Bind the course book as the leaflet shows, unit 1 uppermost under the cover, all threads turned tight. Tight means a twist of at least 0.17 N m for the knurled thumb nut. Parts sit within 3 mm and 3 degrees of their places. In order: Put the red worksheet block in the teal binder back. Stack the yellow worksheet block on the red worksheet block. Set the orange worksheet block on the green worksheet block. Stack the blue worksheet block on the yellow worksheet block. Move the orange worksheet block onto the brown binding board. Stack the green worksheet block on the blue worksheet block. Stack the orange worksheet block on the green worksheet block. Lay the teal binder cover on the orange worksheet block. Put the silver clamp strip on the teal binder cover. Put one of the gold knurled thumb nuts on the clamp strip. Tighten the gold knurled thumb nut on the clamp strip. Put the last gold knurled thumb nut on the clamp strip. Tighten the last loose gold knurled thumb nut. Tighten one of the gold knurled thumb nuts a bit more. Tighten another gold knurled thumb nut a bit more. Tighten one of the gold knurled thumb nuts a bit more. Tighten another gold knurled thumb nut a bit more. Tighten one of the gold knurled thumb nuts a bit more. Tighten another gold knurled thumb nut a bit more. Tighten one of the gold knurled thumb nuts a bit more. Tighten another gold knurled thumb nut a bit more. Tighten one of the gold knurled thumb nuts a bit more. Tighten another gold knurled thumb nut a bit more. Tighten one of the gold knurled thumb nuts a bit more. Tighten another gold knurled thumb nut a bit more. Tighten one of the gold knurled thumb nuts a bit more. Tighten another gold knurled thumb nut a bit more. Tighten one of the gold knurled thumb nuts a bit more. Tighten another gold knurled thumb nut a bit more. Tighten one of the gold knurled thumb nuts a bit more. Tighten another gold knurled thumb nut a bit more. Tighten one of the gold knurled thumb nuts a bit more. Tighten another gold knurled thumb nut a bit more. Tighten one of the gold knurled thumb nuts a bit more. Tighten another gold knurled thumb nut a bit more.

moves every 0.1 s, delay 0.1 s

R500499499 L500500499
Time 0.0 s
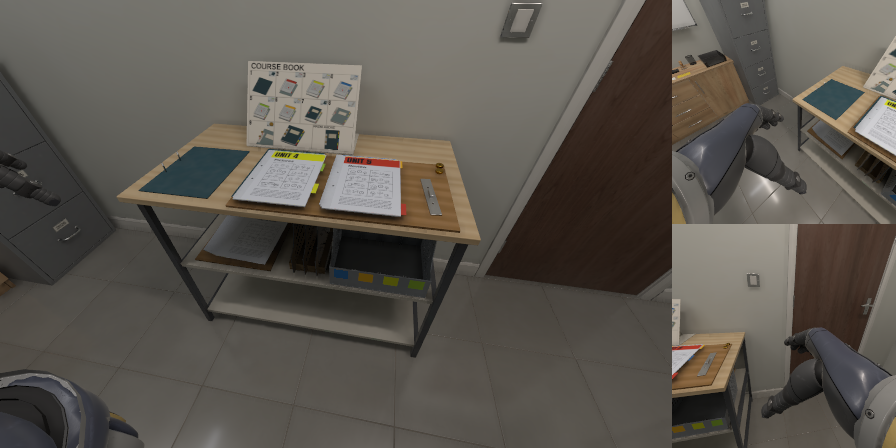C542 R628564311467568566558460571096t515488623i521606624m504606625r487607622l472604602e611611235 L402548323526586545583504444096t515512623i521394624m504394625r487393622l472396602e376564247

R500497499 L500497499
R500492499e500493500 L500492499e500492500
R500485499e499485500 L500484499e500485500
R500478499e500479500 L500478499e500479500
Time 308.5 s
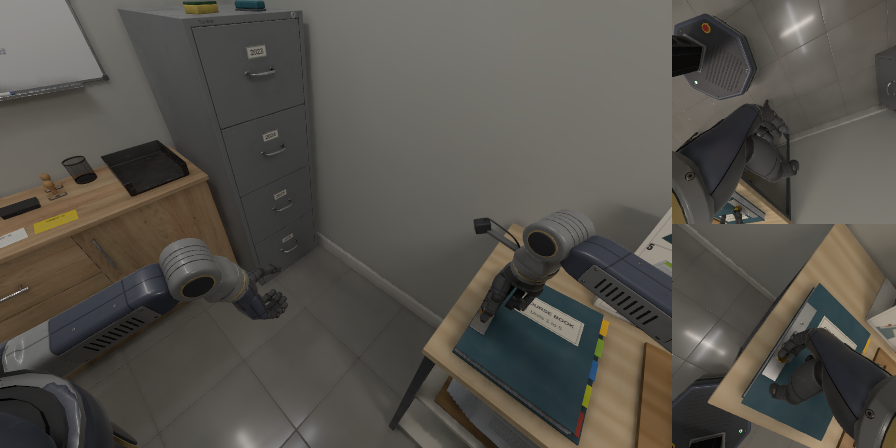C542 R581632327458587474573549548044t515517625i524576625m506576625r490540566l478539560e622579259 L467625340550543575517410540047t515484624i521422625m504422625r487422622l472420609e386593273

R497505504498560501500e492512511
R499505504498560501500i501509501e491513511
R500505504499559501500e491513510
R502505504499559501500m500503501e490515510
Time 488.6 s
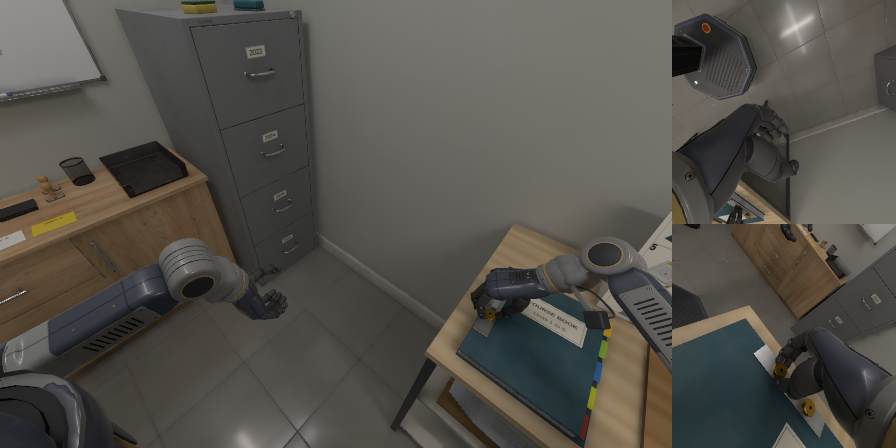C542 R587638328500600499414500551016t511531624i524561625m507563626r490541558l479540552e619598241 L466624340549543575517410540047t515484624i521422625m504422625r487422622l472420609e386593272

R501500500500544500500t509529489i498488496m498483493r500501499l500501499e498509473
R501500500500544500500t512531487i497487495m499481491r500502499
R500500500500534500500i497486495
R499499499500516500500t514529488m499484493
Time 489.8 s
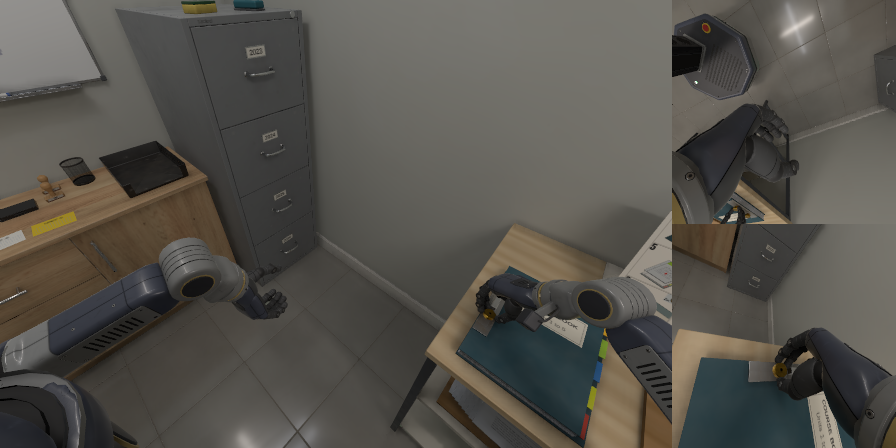C542 R587638329500600500467500595018t507530624i525563625m506564626r490543556l478542551e618603231 L467624340549543575517410540047t515484624i521422625m504422625r487422622l472420609e386593273

Ri500504500m500503500
Ri500501500m500503500
hold
R500497499m500502500
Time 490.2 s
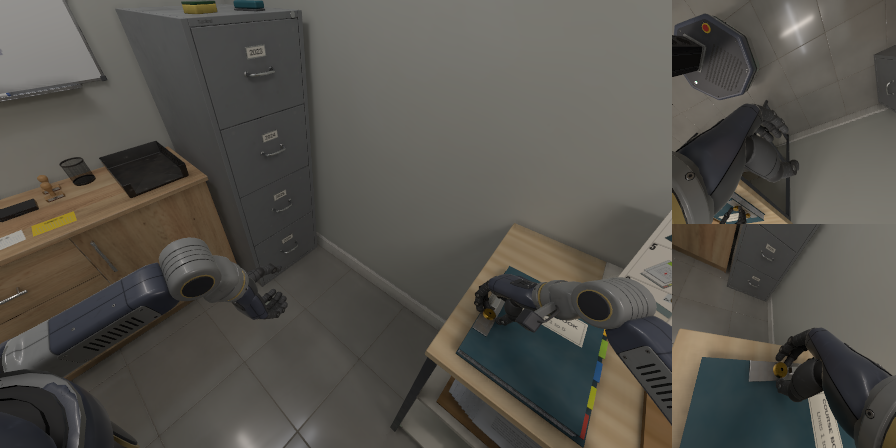C542 R587639329500600500468500595023t508528624i525566625m506567625r490543556l478542551e618603231 L467624340549543575517410540047t515484624i521422625m504422625r487422622l472420609e386593273

R500492500
R504489504500495500500t502499500m501500500r500498502l500499502
R511489510500486500500t505499500i499501500m500499500r500499504l500499503
R519492518500476500500t505499501m500499500r500497505l501497504
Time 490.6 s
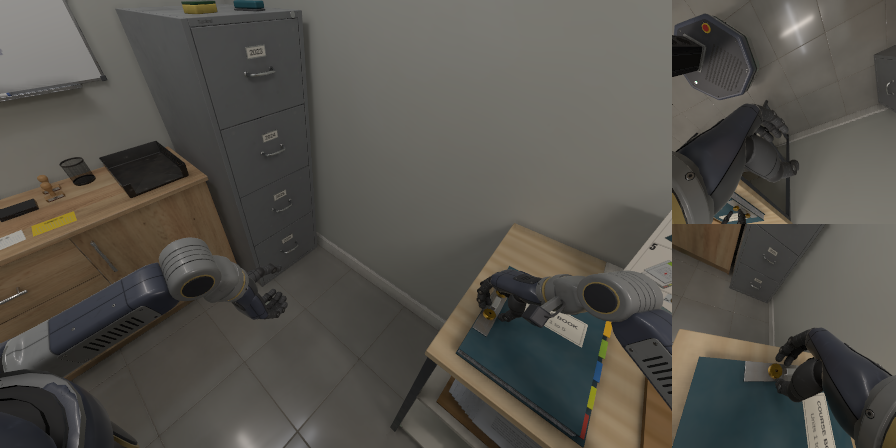C542 R589635331500600500459500591024t510527624i525566625m506567625r490542558l478541552e619600235 L467624340549543575517410540047t515484624i521422625m504422625r487422622l472420609e386593273

R525496525500468500500t504500501r500499506l501499505
R525499527500467500500t503500500r500500504
R520499522501472500500t502500500r500500504l500500503
R513499513501482500500
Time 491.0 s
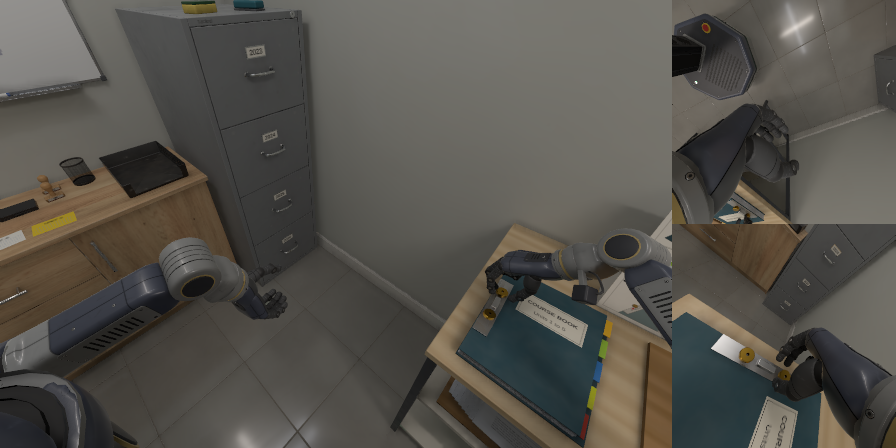C542 R598634340500600499426500567025t514527624i524567625m506567625r490541563l479540557e620594247 L466624340549543575517410540047t515484624i521422625m504422625r487422622l472420609e386593273

R506499505501492500500r500500502l500500502
Rr500500501
hold
hold
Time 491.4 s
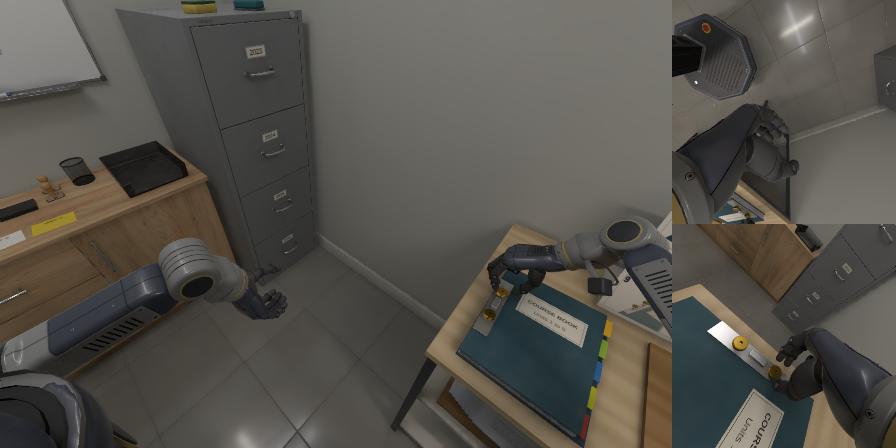C542 R601634343499600500418499558025t515527624i524567625m506567625r490540566l478539559e619592255 L466624340549543575517410540047t515484624i521422625m504422625r487422622l472420609e386593273

R500505499500495499500e499497506
R500509499500490500500e497497510
R500509499500492500500e497499509
R500507499
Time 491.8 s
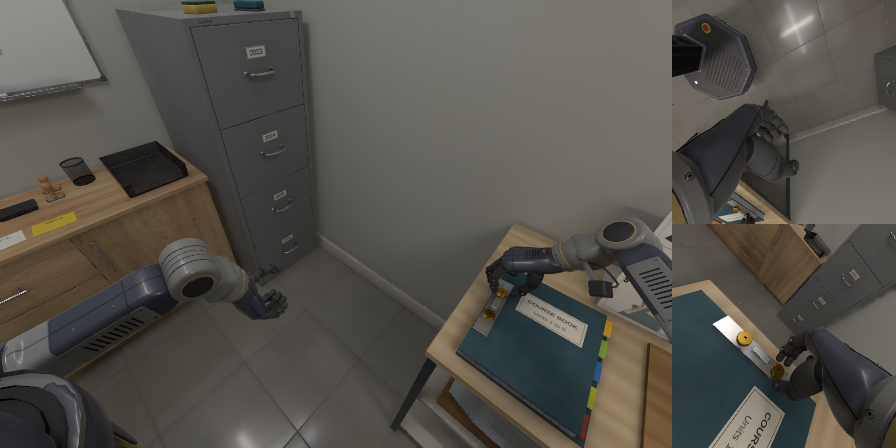C542 R601637343500600500413500549025t515527624i524567625m506567625r490540566l478539559e618591257 L467624340549543575517410540047t515484624i521422625m504422625r487422622l472420609e386593272

R500504499
hold
hold
Rt500504500i499496500m500496500
Rt500505500m500495500
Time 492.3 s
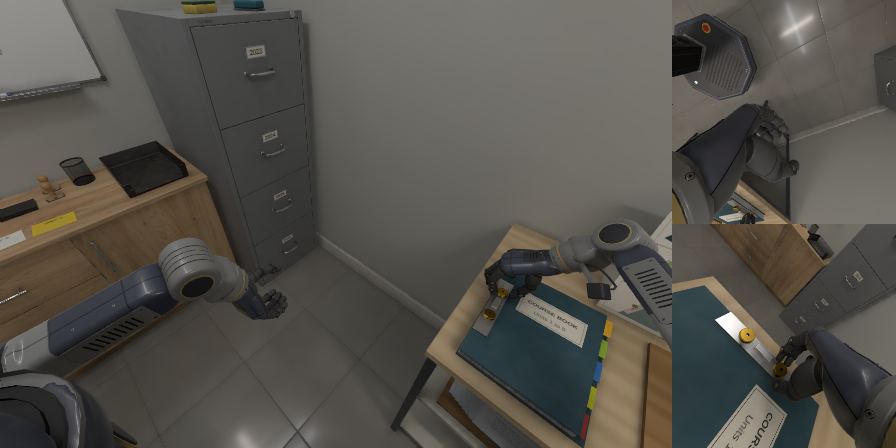C542 R601638343500600500413500549024t515527624i524566625m506566625r490540566l478539559e618591257 L466624340549543575517410540047t515484624i521422625m504422625r487422622l472420609e386593272

Rt500505500i500495500m500495500
Rt501505499i500497500m500497499
Rt502519494i499491497m500491496r500500498l501500498
Rt504531486i497485494m499485492r500500497
Rt504535484i497483493m499483492r500500497l501500497
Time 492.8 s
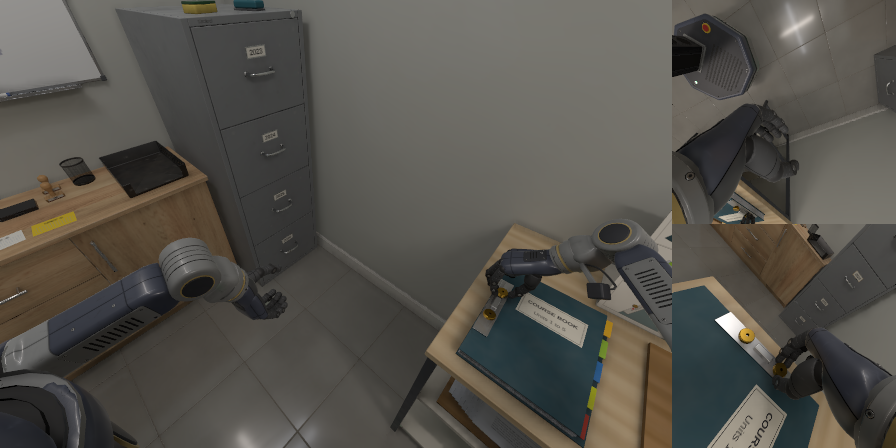C542 R601638343500600500413500549017t515531624i524563625m506563625r490540564l479539558e618591257 L466624340549543575517410540047t515484624i521422625m504422625r487422622l472420609e386593272

Ri497482493m500483492r500500497
Rr500500497l500500498
Rt502526489i498486495m500486494r500500497l500500498
R499499499t501523491i498488496m499487495r500500497l500501498
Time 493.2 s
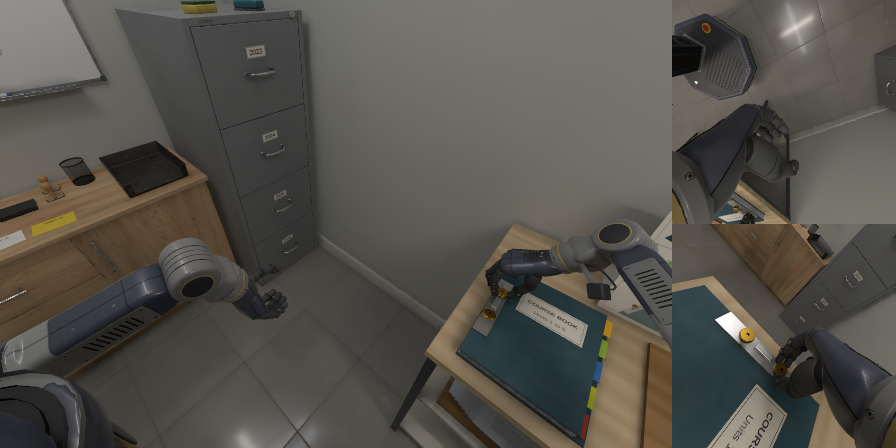C542 R601638343500600500413500549016t516532624i524562625m507563625r490540561l479539556e618591257 L466624340549543575517410540047t515484624i521422625m504422625r487422622l472420609e386593272

Ri497489496m499488495l500501498
R499499499500503500500t501524491m500487495r500501497l500501498
R499499499500519500500t500523491m500488495l500501498
R500500499500536500500
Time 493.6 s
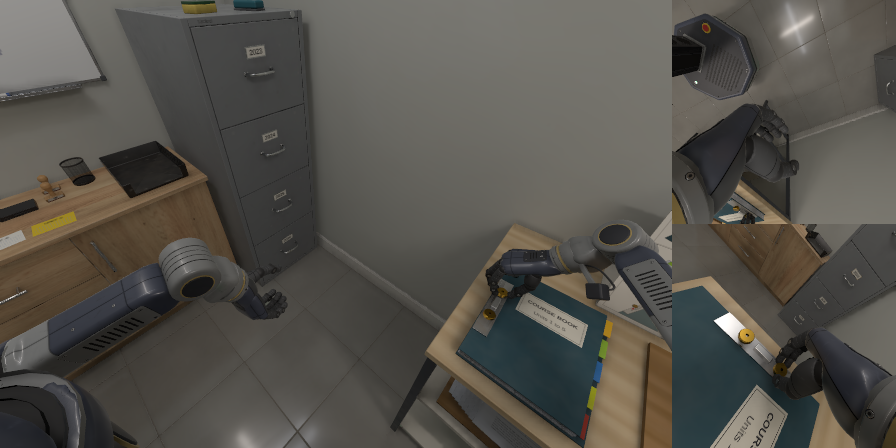C542 R601638343500600500416500554016t516531624i524563625m506563625r490541558l479541553e618592257 L466624340549543575517410540047t515484624i521422625m504422625r487422622l472420609e386593272

R500500499500544500500r499501499l500501498e506509468
R500500499500546500500t506524491
R500500500500546500500t509526490i498488496m499485493r500501499e496515482
R501500500500543500500t513530487i498486495m498482491r500502499
